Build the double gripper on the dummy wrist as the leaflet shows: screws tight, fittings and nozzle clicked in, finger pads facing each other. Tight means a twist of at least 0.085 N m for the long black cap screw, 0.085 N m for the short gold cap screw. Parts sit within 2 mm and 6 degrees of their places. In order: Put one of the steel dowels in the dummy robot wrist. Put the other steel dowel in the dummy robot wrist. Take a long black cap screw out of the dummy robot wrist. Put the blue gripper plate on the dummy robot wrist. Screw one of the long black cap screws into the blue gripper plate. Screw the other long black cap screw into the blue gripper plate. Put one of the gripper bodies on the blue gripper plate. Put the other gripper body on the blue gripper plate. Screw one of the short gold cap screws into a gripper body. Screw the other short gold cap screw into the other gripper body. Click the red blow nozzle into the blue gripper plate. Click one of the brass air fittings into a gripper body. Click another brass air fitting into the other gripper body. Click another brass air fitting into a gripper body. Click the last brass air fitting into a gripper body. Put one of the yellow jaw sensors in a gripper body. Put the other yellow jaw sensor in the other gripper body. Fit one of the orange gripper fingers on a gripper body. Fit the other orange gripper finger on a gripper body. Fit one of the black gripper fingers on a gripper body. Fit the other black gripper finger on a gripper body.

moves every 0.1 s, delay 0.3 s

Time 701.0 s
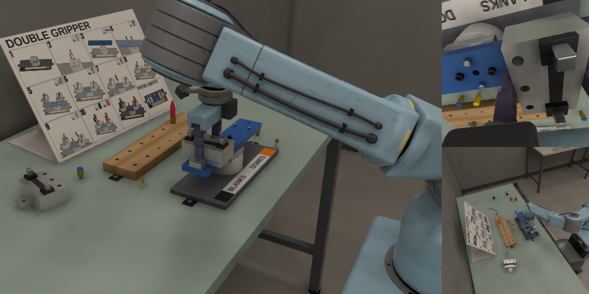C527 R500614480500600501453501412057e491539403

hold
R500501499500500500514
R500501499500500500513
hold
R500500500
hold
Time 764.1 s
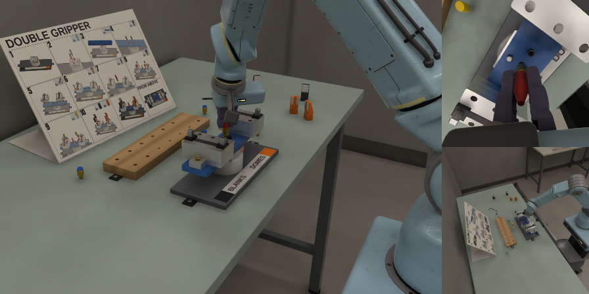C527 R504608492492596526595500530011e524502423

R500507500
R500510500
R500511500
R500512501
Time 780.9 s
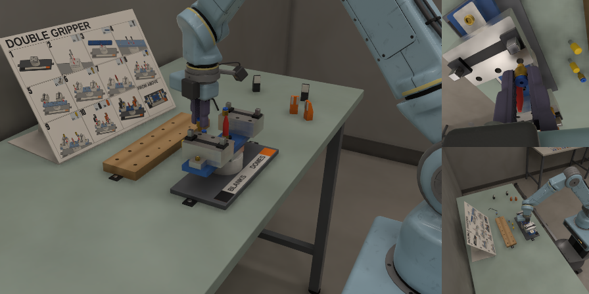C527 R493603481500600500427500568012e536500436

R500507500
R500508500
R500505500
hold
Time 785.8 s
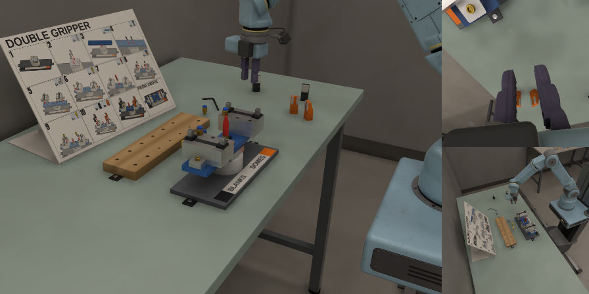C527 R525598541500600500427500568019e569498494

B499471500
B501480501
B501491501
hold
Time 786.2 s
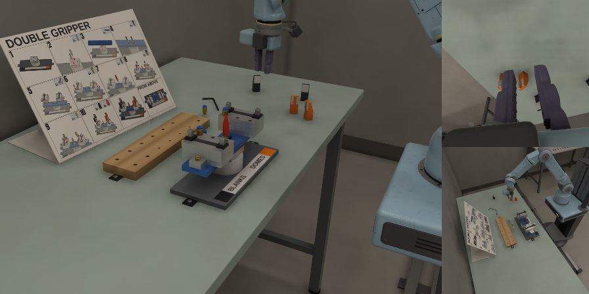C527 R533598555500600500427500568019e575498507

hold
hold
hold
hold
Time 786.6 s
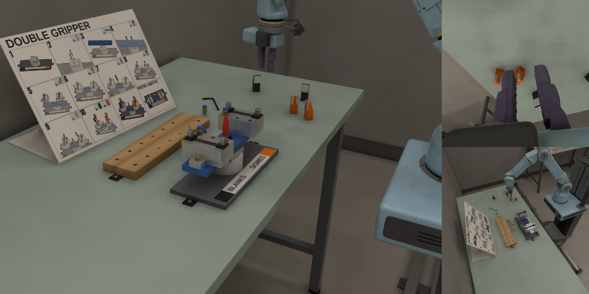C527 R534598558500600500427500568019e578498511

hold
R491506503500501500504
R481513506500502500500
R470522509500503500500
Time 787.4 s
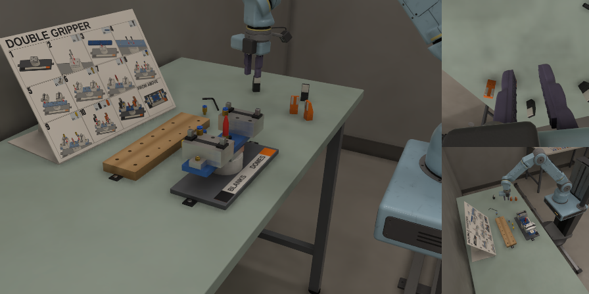C527 R521607562500600500430500571023e568508516

R458530513500504501500
R466524510501503501500
R476516507501502500500
R488508504500502500500
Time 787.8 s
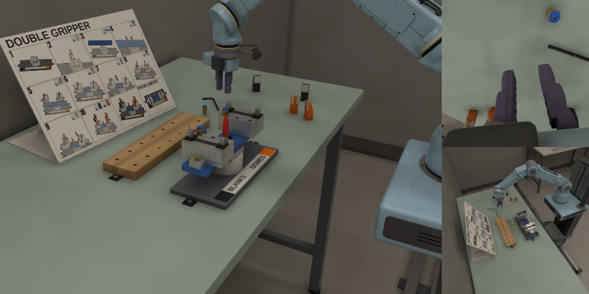C527 R504619567501600499434501575023e557523521

R496503502
hold
hold
R496507498
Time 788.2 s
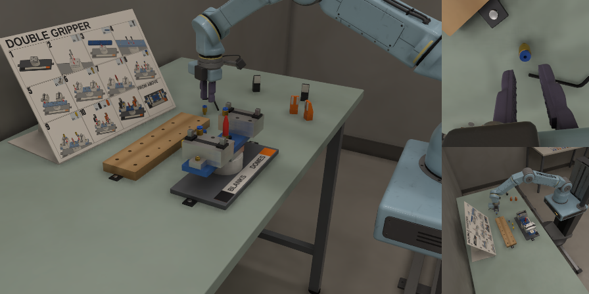C527 R496625570500600499437501577023e550536523

R492513497
R493517498
R497516500
R499510501
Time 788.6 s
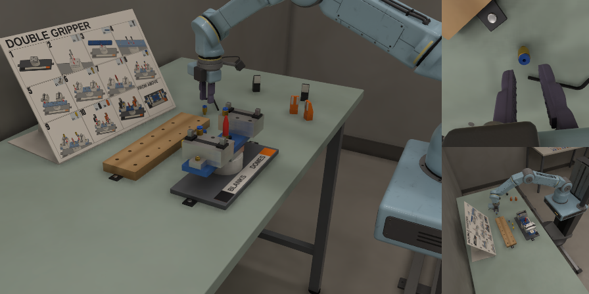C527 R494628569500600500437500577023e549539523

hold
hold
R500499500500500501476
R500500500
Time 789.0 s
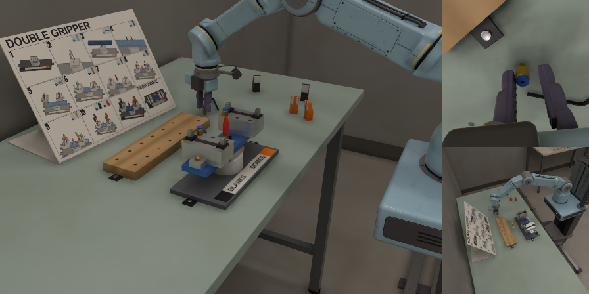C527 R493632570500600500436501577023e548542524

hold
hold
hold
hold
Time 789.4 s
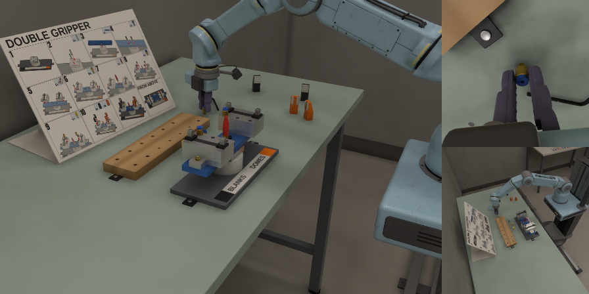C527 R493632570499600500436500577013e548542524

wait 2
R500489500
R501478497
R507473483500499500500
R512473467500498499500
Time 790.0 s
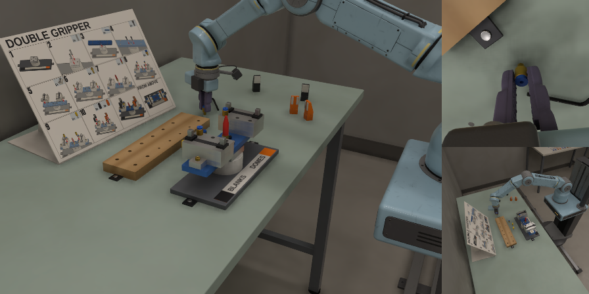C527 R493632569500600499436500577012e548542524

R515474457501497499500e509455469
R518476453500497500500e511455466
R519478451500498500500e514459468
R519478451500498499500e517462469
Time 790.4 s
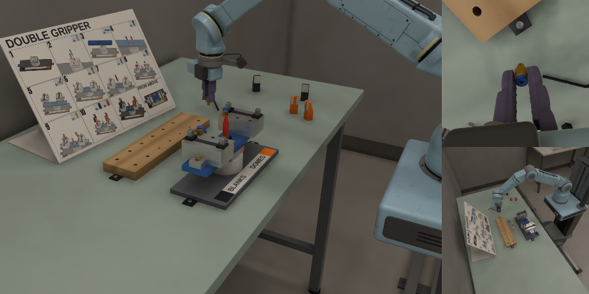C527 R497619557500600500434500575012e552524515

R518478451500497499500e518465469
R518478451500497500500e519467469
R519477450499497500500e521469469
R519477450499497499500
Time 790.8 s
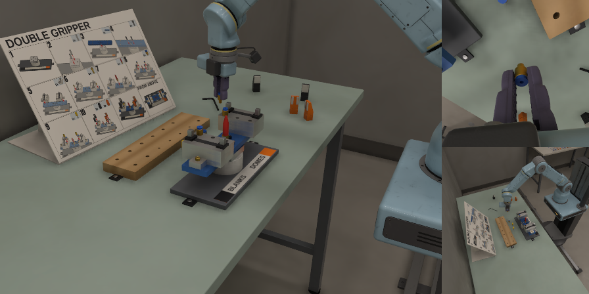C527 R506609536500600501432499573012e559507501

R518478451500498499500
R518481453500498499500
R516493457500498500500
R512506466500498500500
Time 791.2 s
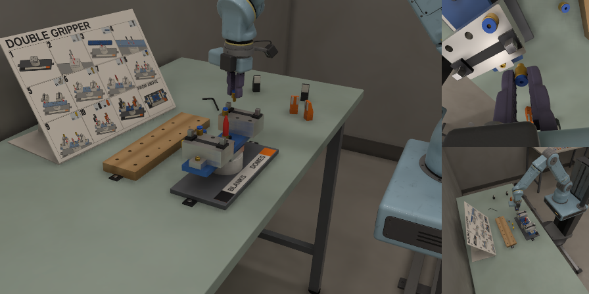C527 R514599514499600500429499570012e569494487

R507517481
R502521494
R500515500
hold
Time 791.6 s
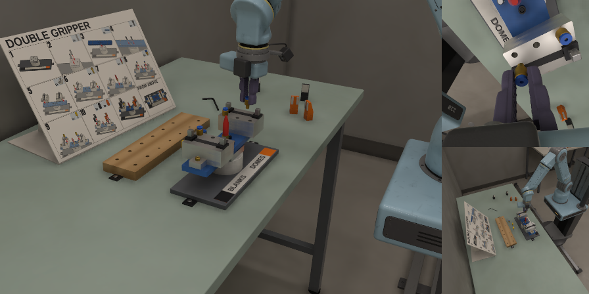C527 R520601499500600501427499568012e572491480

hold
hold
R501500501
R503500502
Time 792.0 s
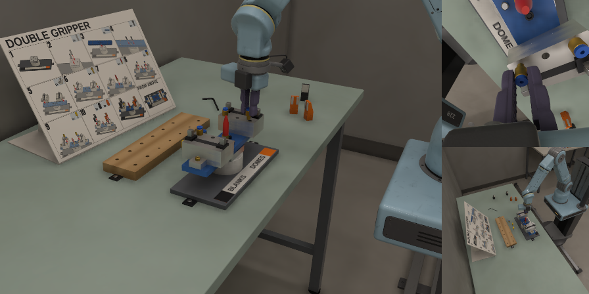C527 R520604499500600500427500568012e570492481

R503500501
R501501500
R500504500
R500507500
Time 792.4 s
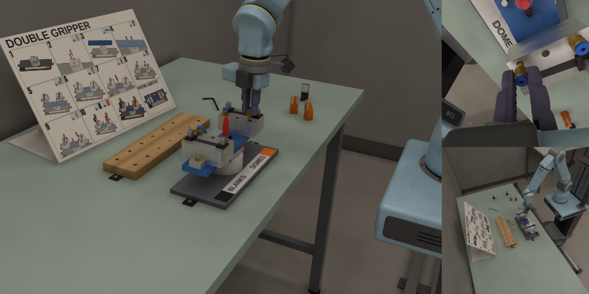C527 R520604500500600500427499568012e571492481

R500505500
R500502500
hold
hold
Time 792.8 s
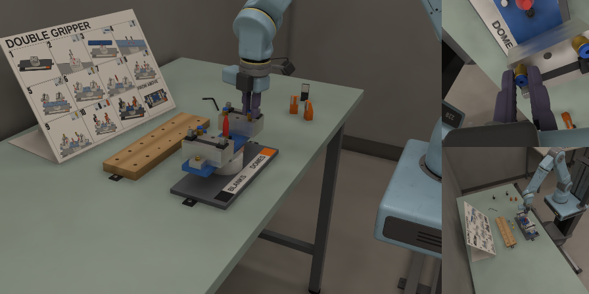C527 R520606500500600500427500568012e569493482

R500505500
R500509500
R500507500
hold
hold
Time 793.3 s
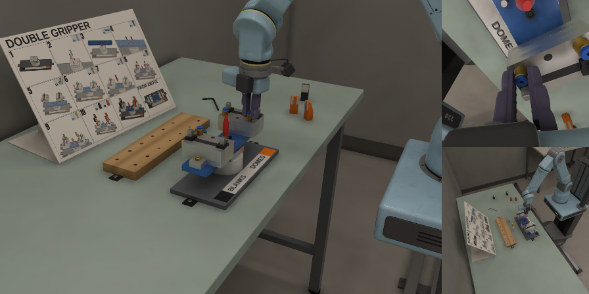C527 R521608500500600500427500568012e568494482

R500501500
R499499500
hold
hold
R499499500500499500515
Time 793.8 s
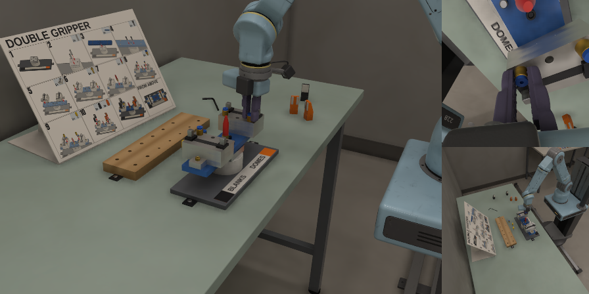C527 R521608500500600500427500568012e569494482

R499499500500499500507
hold
R499499500
hold
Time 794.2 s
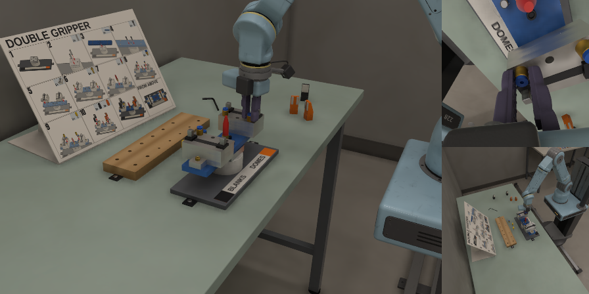C527 R521608500500600500427500568018e569494482

hold
hold
hold
hold
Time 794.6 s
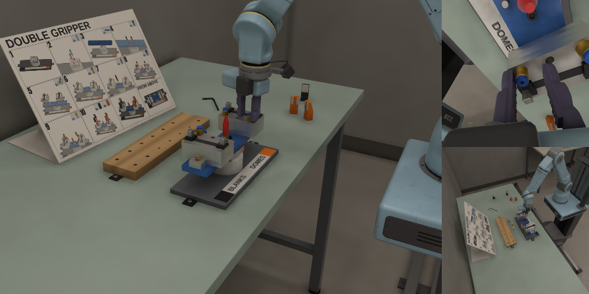C527 R520608500500600500426500568025e569494482

hold
R500498500
R501495500
R501485500
R499476501500502500500
R494477505500512500500
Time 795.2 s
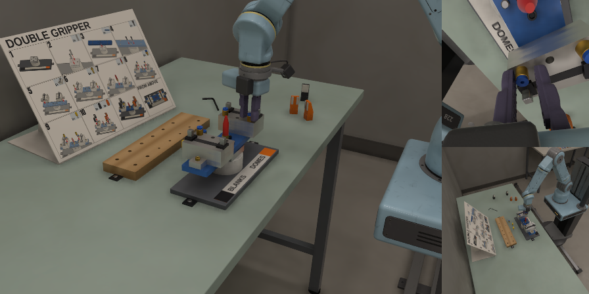C527 R520607500500600500426500568019e569493482

R488485511500524500504
R483494515499533500500
R481500517499537499500
R480503519500539499500
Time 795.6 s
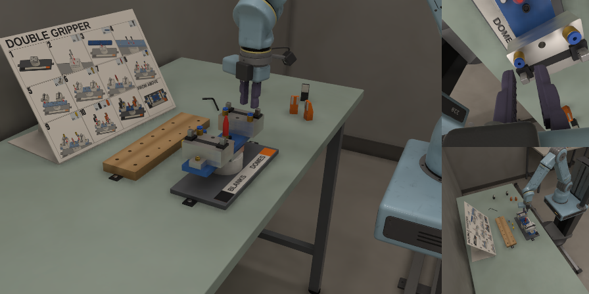C527 R519599501500600500436499577020e573491480

R480503518500539500500e479515493
R480503518500540500500e479516493
R479503518500540500500
R479503519500540500500
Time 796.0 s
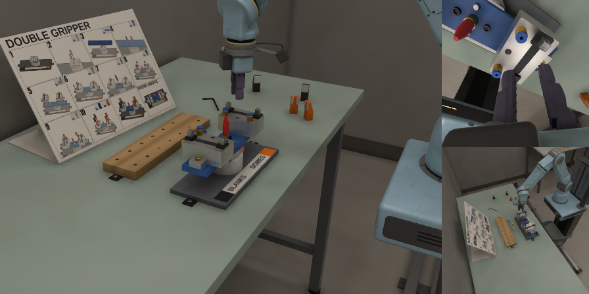C527 R511598509500600500488500599023e564496479

R481503518500539500500
R481503518500540500500
R480504519500540500500
R480512518500538500500
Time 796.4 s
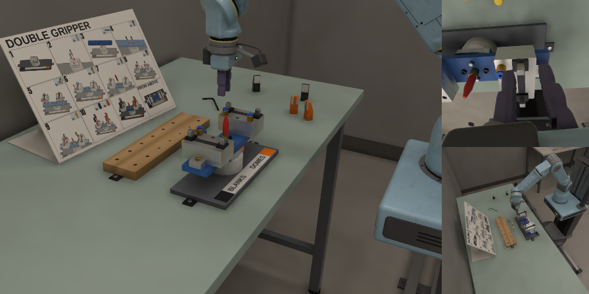C527 R503599516500600499540501591023e557502478

R483523516500534500500
R488539511500525500500
R493550507500514500500
R497545503500506500500e482528503
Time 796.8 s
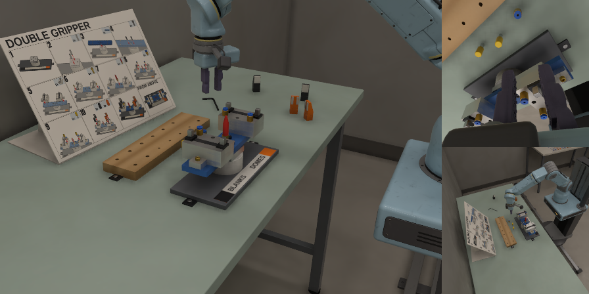C527 R493603525500600500588500547023e545515478

R500534501
R500518499
hold
hold
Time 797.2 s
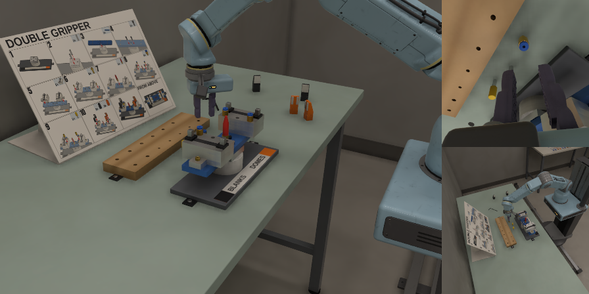C527 R490622528500600500596500529023e538527480

hold
hold
R501507504
R502514507
R502517506
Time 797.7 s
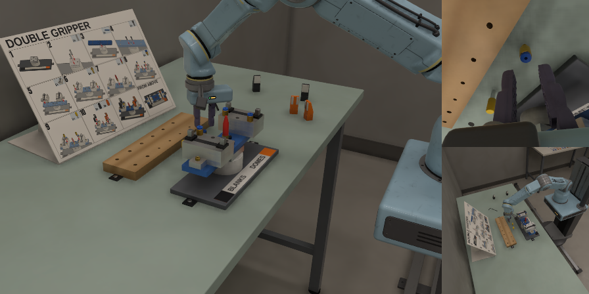C527 R490625527500600500596500529023e537528480

R501515502
R501509500
hold
hold
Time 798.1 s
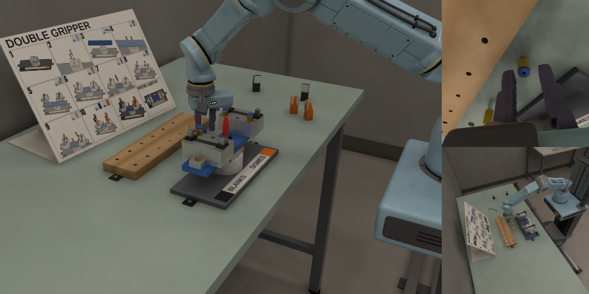C527 R491631529500600500596500529023e536531482

R500500500500500500476
hold
hold
hold
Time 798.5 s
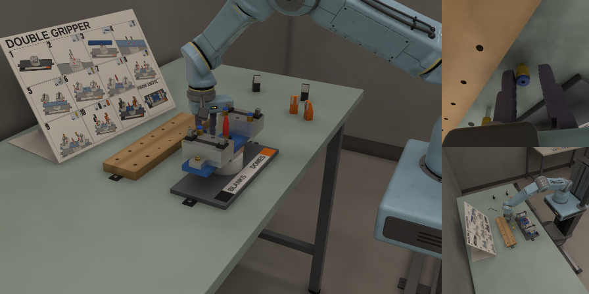C527 R491632529500600500596500529023e535532483

hold
hold
hold
hold
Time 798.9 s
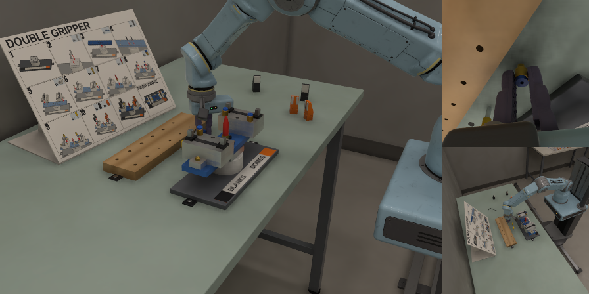C527 R491632529500600500596500529012e535532483

R500487500
R500473500
R500457499
R501447496500501500500
R504447483500505500500
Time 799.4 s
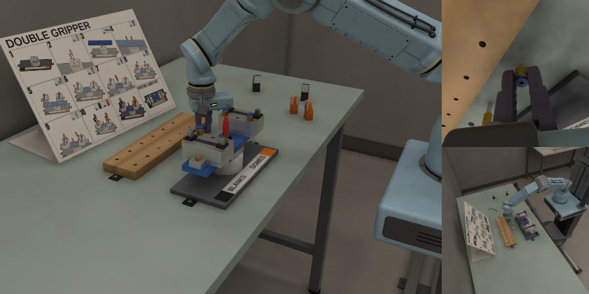C527 R491628529500600500596500529012e536531482

R508454469500508500500
R510468456500511499500e518475461
R512480449500514499500
R513486444500516500500
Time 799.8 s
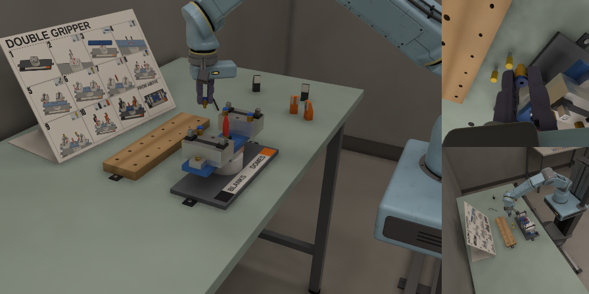C527 R493604522499600500597501523012e546514474

R514487443500516500500
R514489444500515499500
R513491445500515499500
R512500450500514500500
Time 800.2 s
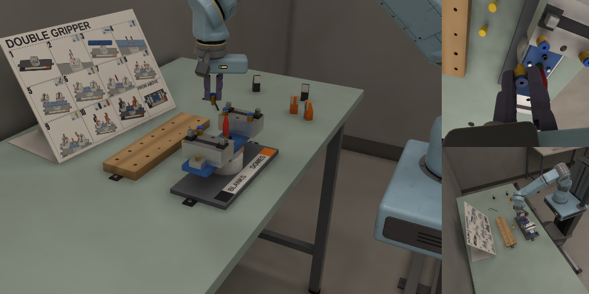C527 R499597499499600500600501500012e554506455

R509511460499511500500
R505521477499506500500
R502524493500502500500e491512491
R500516500
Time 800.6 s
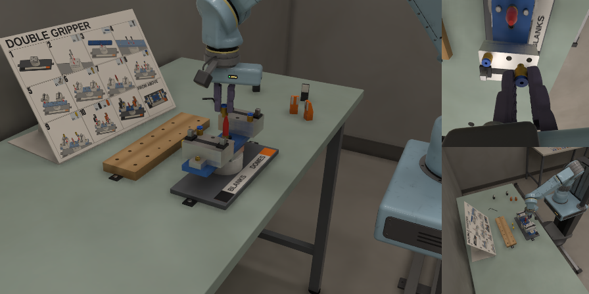C527 R504597477500600500598500479012e562503440

hold
hold
hold
R501502500
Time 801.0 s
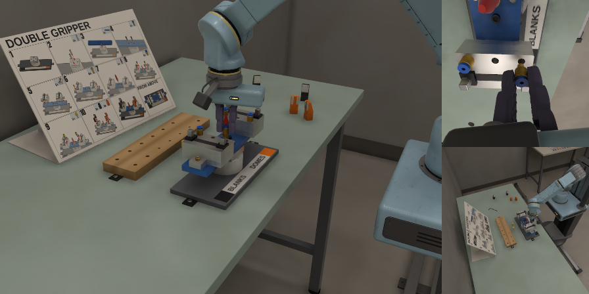C527 R504604475500600500597500477012e559506437

R502505500
R501507500
R500508500
hold
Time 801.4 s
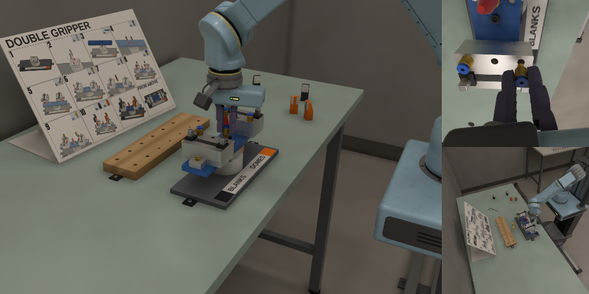C527 R504604475500600500597500477012e559506438

hold
hold
R500505500
R500509501
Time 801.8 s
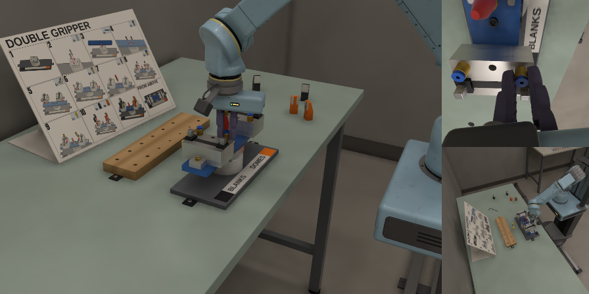C527 R504607475500600500597500477012e558507437

R500507501
hold
hold
R501501501
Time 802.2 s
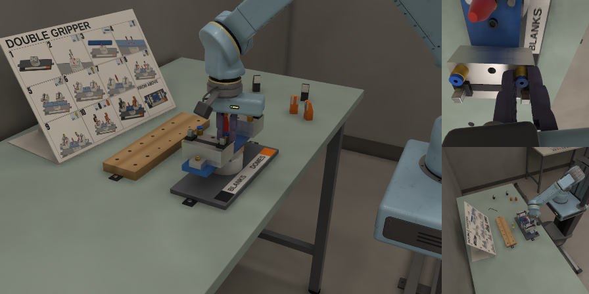C527 R504608475500600500597500478012e557508438

R501499501
hold
R501498501
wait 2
R501498501500500500514
R501498501500500500507
hold
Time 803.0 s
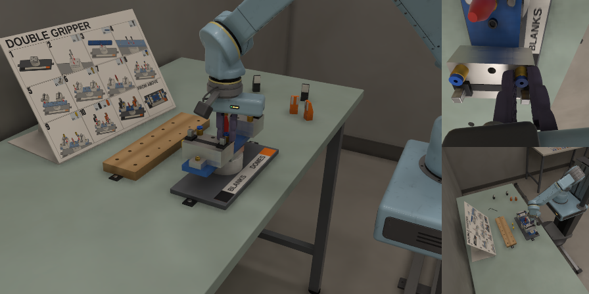C527 R504608475500600500597500478012e558508438

R501499500
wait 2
R500498500
R499495500
R500487500
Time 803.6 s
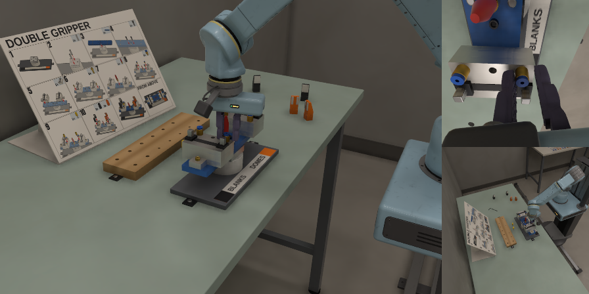C527 R504608476499600500597501478019e558508438

R499479501500501500500
R494473507500505500500
R488476516500511499503
R483495524500517499500
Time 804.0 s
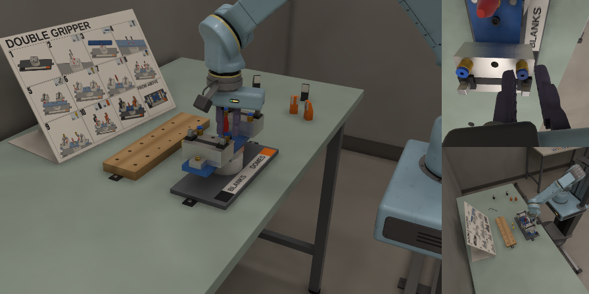C527 R504602476499600500597500477019e560505438

R478514530500522500500
R475524532500523500500
R476526533500523500500
R477527533500524501500
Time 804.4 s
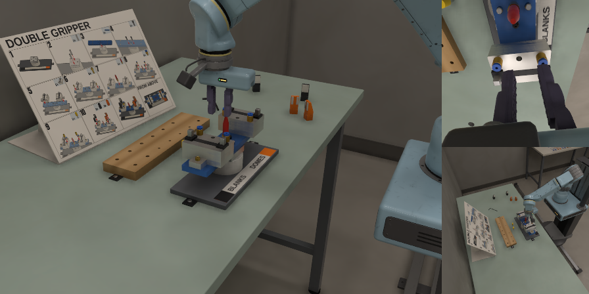C527 R497599485500600500589500454022e554510441

R476527533500524501500
R477526531500522500500
R479525528500520500500
R485523520500515501500e482531513
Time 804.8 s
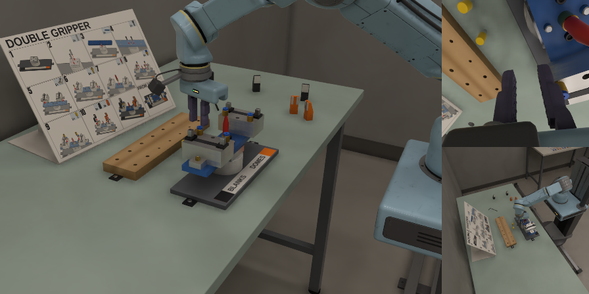C527 R486610500500600500567500426022e540526449

R492520512500509501500
R497511504
hold
R500500500
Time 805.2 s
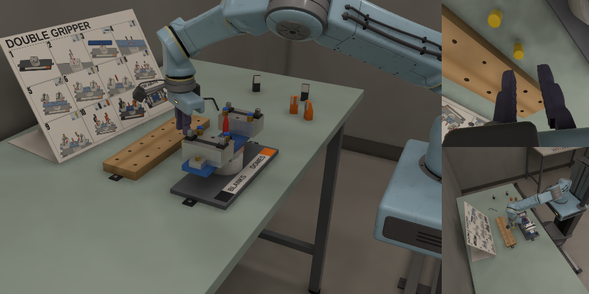C527 R480620509500600500548500412022e532539455

hold
R500502500
R503508501
R505515501
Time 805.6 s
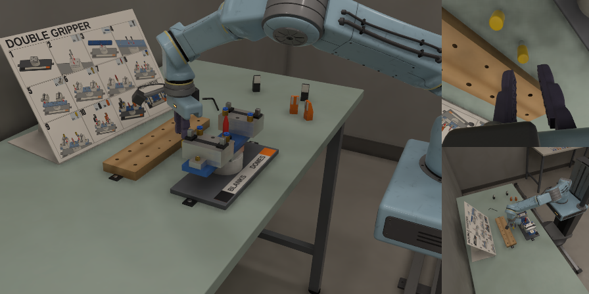C527 R479621509500600500548500412022e532539455

R504518500
R502517499
R501510500
hold
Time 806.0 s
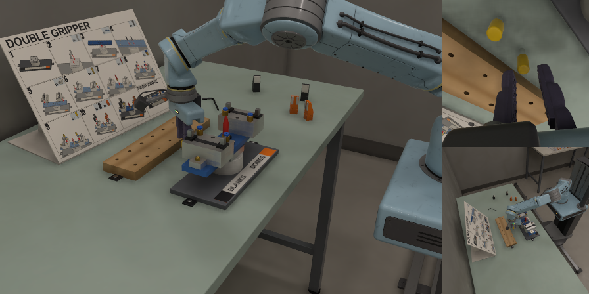C527 R481627509500600500548500412022e531542455

R500500500
R500500499500500500477
hold
R500500500
hold
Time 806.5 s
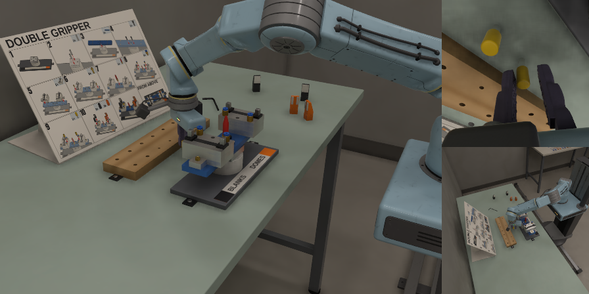C527 R481629509500600500548500412022e531543455

hold
hold
hold
hold
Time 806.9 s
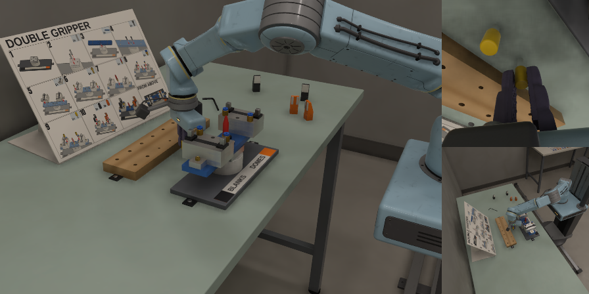C527 R481629509500600500548500412011e531543455

R500487500
R500472500
R501455500
R504445500500501500500
R517444498500503500500
